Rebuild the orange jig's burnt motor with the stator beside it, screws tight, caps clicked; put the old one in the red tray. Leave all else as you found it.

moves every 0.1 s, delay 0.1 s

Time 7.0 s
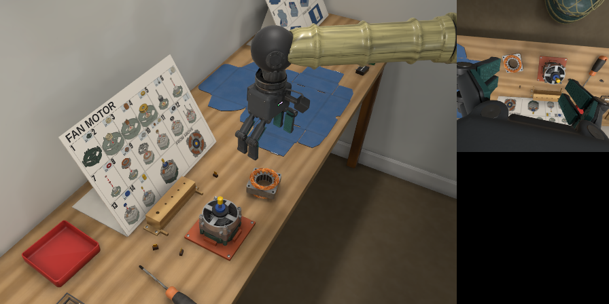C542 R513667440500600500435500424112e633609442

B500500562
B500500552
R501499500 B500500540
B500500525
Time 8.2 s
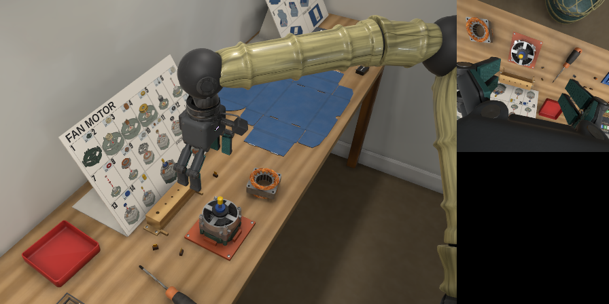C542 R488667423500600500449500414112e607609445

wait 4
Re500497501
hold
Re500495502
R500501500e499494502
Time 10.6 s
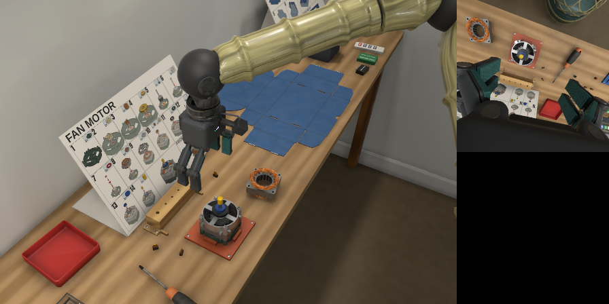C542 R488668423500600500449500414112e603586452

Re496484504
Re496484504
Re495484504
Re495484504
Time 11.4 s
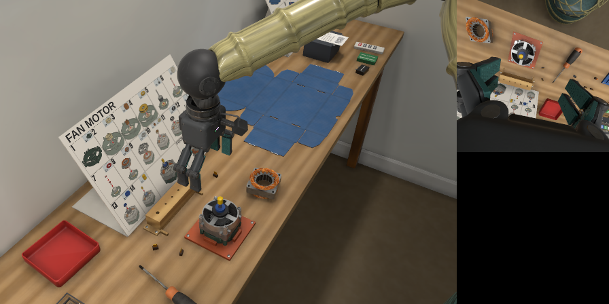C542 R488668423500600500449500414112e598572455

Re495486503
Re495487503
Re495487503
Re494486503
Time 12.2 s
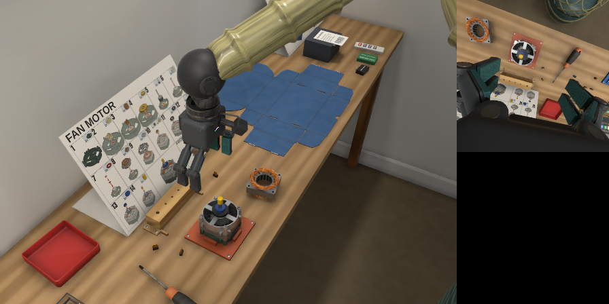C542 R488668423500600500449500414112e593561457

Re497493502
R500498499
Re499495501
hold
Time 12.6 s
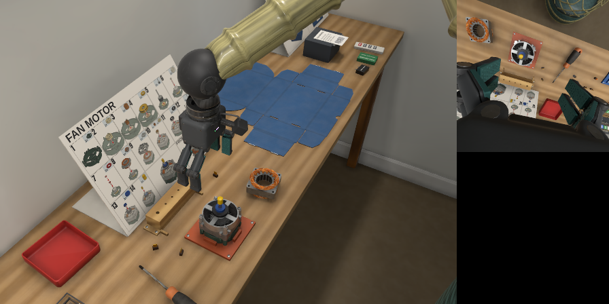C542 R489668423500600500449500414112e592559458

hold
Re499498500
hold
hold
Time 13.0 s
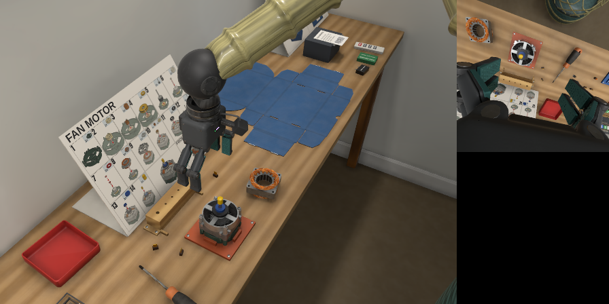C542 R488667423500600500449500414112e591558458

hold
R500499500
hold
R500500500500497500460
R501503500500492500460
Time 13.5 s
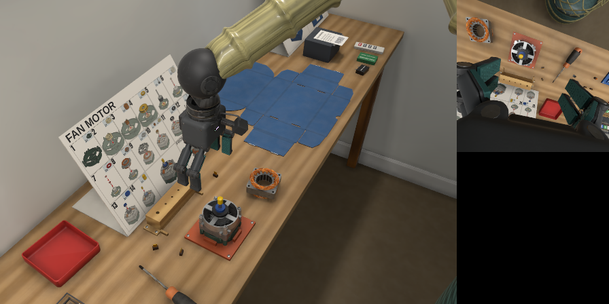C542 R488667423500600500451500413112e591558458

R502507502500485500460
R503510503500477500460
R503512504500472500465e503516509
R504513504500469500500e505519511
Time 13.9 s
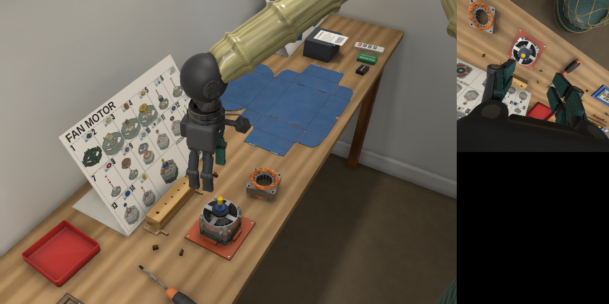C542 R490672425500600500481500402056e592562461

R505514504500468500500
R504514504500467501500
R504514504500467501500e505515508
R504514504500468500500e505516508
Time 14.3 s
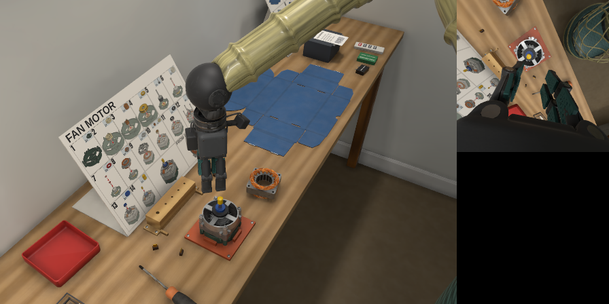C542 R492678427500600500529500404044e594569464

R504514504500469500500e503514506
R504513505500469500500e503512505
R504511504500473500500e504511505
R503509502501480501500
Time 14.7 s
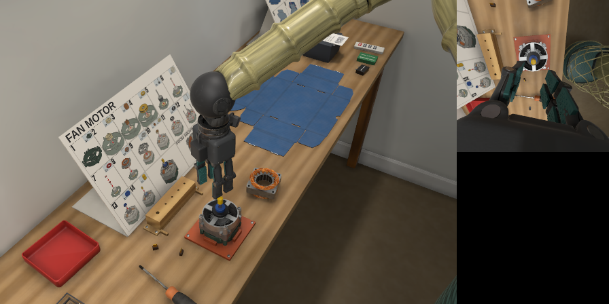C542 R493684429500600499568499427044e595575467

R502505501501488501500
R501502500500495500500
R500500499
R499499499500500500500
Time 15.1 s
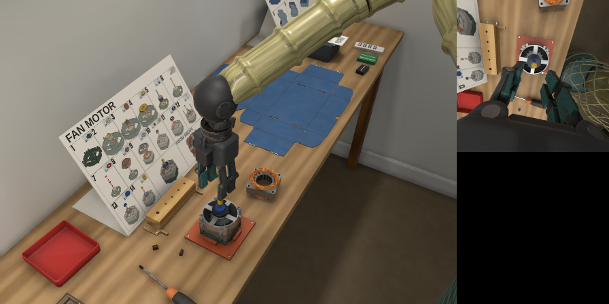C542 R494685429500600500576500435044e596576467

hold
R500504499
R500512499
R499520499
R498525499e488511502
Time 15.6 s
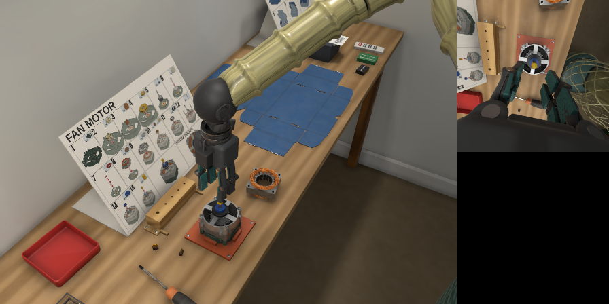C542 R494689429500600500576500435044e593577467

R498524498e489510502
R500519499e492507501
R500512499e495506501
R500505499e499504501
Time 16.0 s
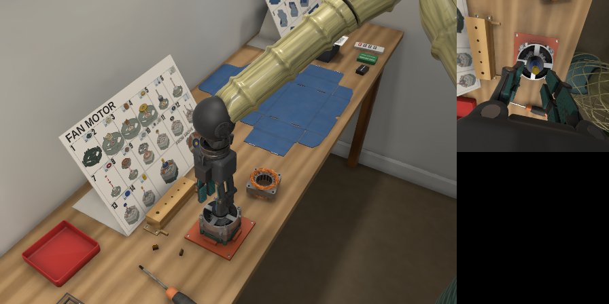C542 R493699429500600500576500435044e590581468

hold
hold
R500499500500500500460
R500499500500500500460
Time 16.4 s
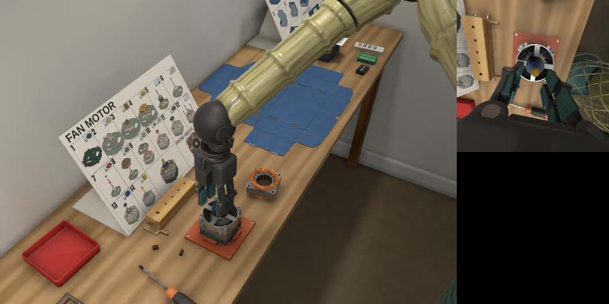C542 R493699429500600500576500435044e590581468

R500499499500500500460
R500500499500500500477
hold
hold
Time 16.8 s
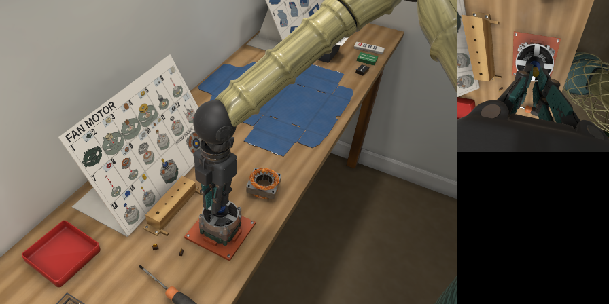C542 R493699429500600500576500435012e590581468

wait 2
R500497500
R500494500
R500492499
R500492499
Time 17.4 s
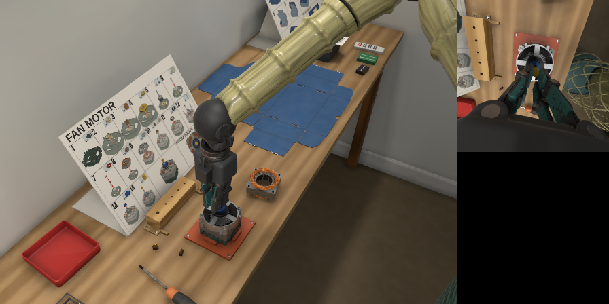C542 R493697429500600500576500435012e591580468

R499496499
hold
hold
hold
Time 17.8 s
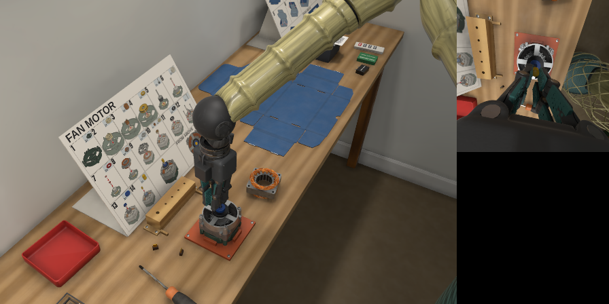C542 R493697429500600500576500435012e591580468

hold
hold
R500499499
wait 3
R500490499
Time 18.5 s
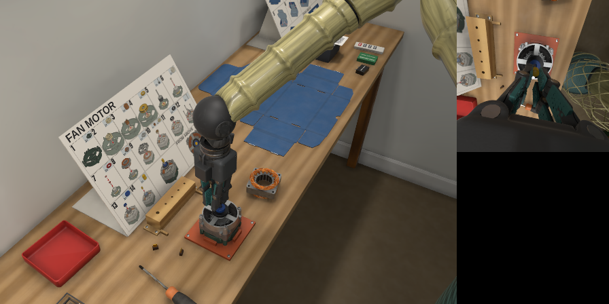C542 R493696428500600500576500435012e591580468

R499482497500497500500
R497485488501488500500e497495498
R494496478501478500500e487501498
R491514471500470500500
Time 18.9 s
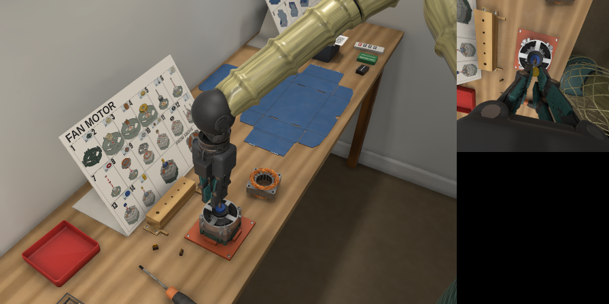C542 R492691424500600500586501449012e589578467

R490528468500467500500
R491534467500465500500e463513495
R491534467500465501500e464517495
R491536467500466501500e463518494
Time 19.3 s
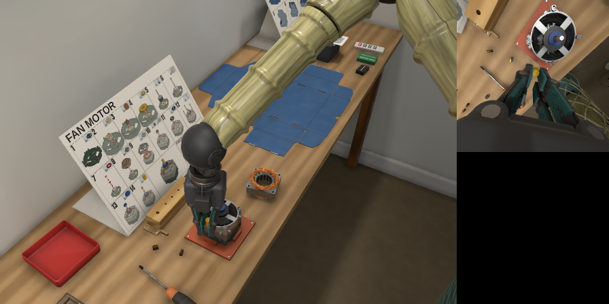C542 R488705410500600500600500499012e573583464

R492538469500469501500e462519492
R494540478499478501500e470520494
R497539488499488501500e476522495
R499529496500495501500e487518499
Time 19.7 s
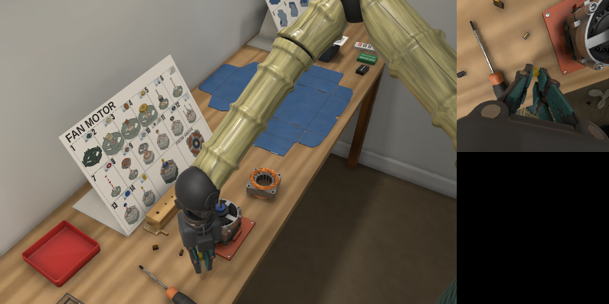C542 R485722400500600500595500532012e559591461

R500518499
R500507500
hold
R500500500
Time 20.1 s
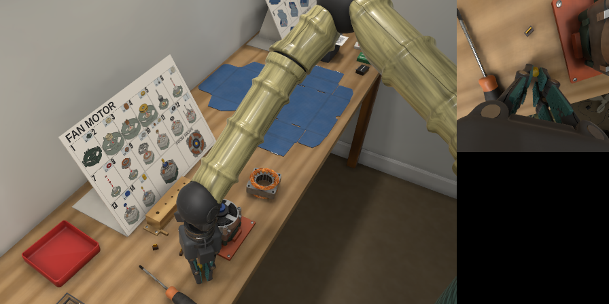C542 R485726400499600500594501534012e557594461

hold
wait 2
R500500500500500500526
hold
hold
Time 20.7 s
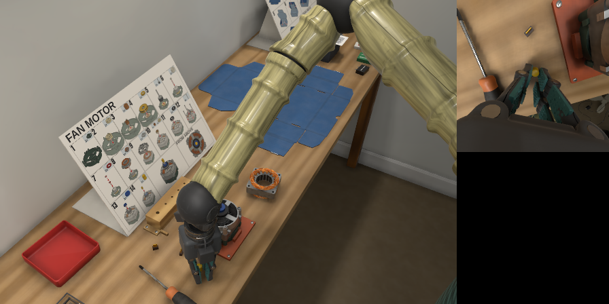C542 R485727400499600500594501534033e557594461

hold
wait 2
R500496500
R500490500
R500486499
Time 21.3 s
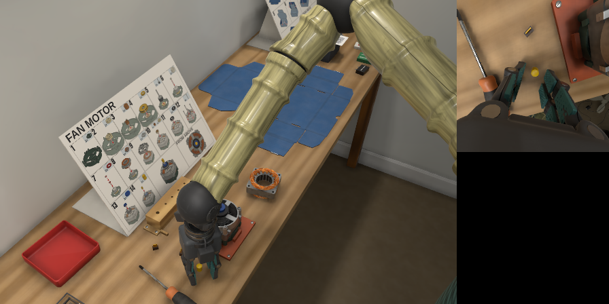C542 R485725400499600500594501534038e558593461

R500485499
R500488499
hold
hold
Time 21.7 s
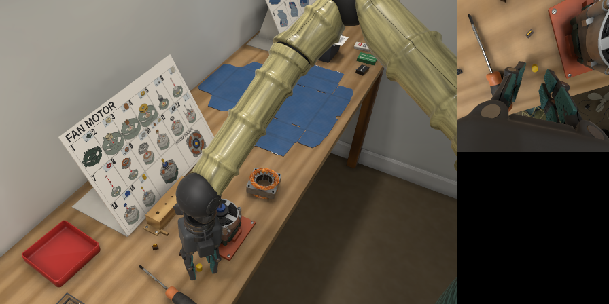C542 R485720400499600500594501534038e559590461

hold
R499491496502498502524e502496500
R499482491505495505500e500488496
R497481482512489511500e488480488
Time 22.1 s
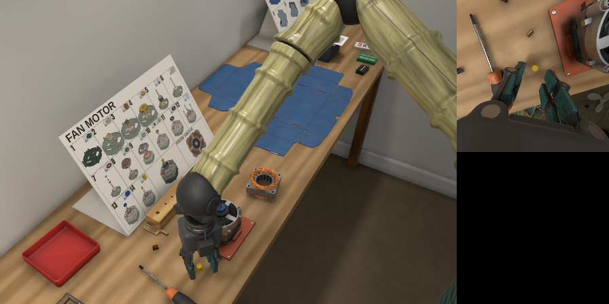C542 R485718399497600502593502536055e559587461

R496484472519484516500e473479480
R495485466523481517500e461482473
R495486465524481516500e452488467
R496491467525483515500e443496460
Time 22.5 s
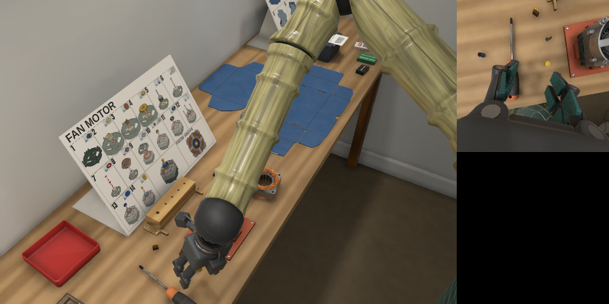C542 R483711387472592526580508559062e544580450

R496497469524485514500e438504454
R497509478517490510500e450514463
R498517489509495505500e469519479
R500515497e485515492
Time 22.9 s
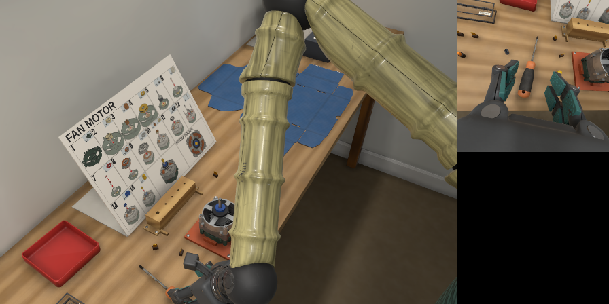C542 R481711376451576543567501574062e524585435

Re495506497
hold
hold
R496507503
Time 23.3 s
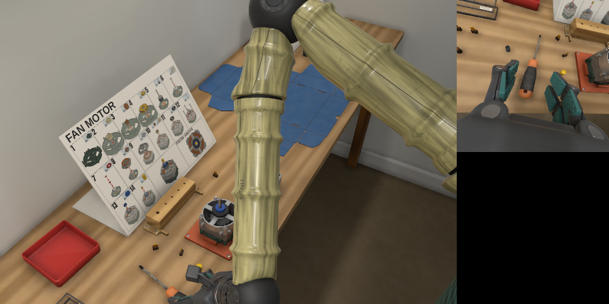C542 R481714376450575544567500575062e523586435

R492514507501500500500
R488519509e495515500
R487520509501500501500e496517502
R490517508e497514502
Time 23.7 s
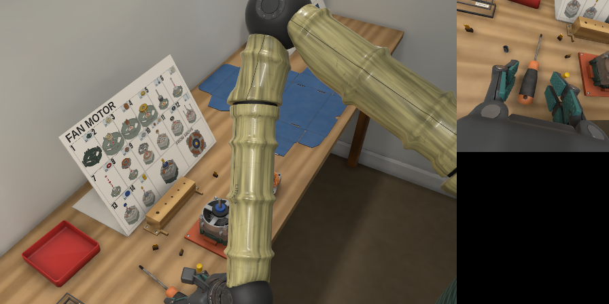C542 R477720379450574545567500575062e521592435

R493511506
R496505503
hold
hold
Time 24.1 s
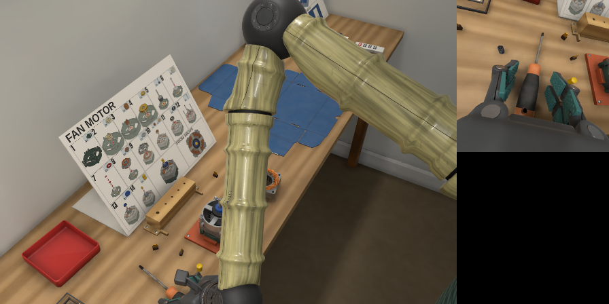C542 R475724381450574545567500575062e520594435

R500500500500501500460
R500500500500501500460
R500500499500500500460
R500499499500499500460
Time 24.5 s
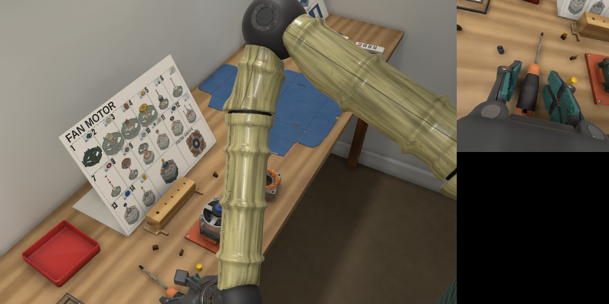C542 R475724381450574545567500574032e520594435

hold
R500500500
hold
hold
R500489500
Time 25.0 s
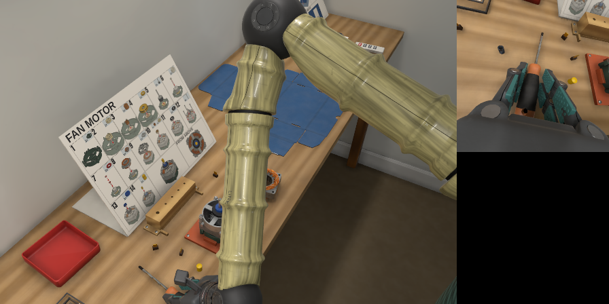C542 R475724381450574545567500575032e520594435

R500476501499501500500e511481504
R499464505495503502500e526474516
R498458512490506504500e540469524
R497461520484509507500e552470531
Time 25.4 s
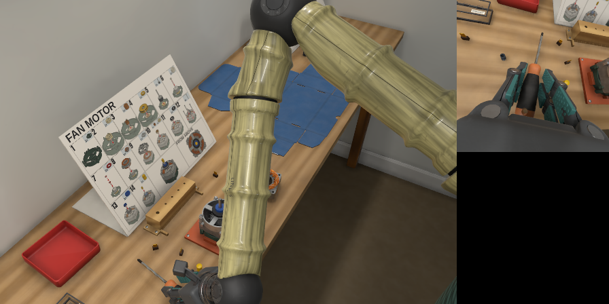C542 R474713383450575543569505572032e531583441

R495468525479511509500e563484539
R494475528476513509500e571500545
R495481529475514508500e571512543
R495484530474515507500e570517538
